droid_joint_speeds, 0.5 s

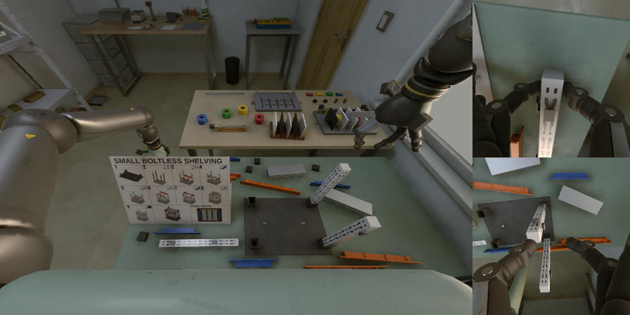R joints 158 56 -142 117 -84 32 -132, 431 -367 1120, 1 0 -100, -3 -100 0, 36, tips 0 -27 145, 23 98 133, 0 26 147, -23 102 129. L joints 88 33 -126 60 -59 18 -57, 609 363 762, -6 0 -100, 100 3 -6, 20, tips 0 20 144, 23 -91 138, 0 -17 146, -23 -91 138. Torso joints 724. Base. Head 0 52. Camera 130 -1 1444, 62 0 -79, 0 -100 0

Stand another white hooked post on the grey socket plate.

[0.00, 0.00, 0.00, 0.00, 0.00, 0.00, 0.00, 0.72, 0.000, 0.000, 0.000, 0.000, 0.000, 0.000, 0.000, 0.000, 0.000, 0.000, 0.000, 0.000, 0.04, 0.03, 0.01, 0.06, -0.03, -0.01, 0.01, 0.96, 0.000, 0.000, 0.000, 0.000, 0.019, 0.011, 0.000, 0.000, 0.000, 0.000, 0.020, 0.011, 0.000, 0.000, 0.000, 0.000, 0.00, 0.00]
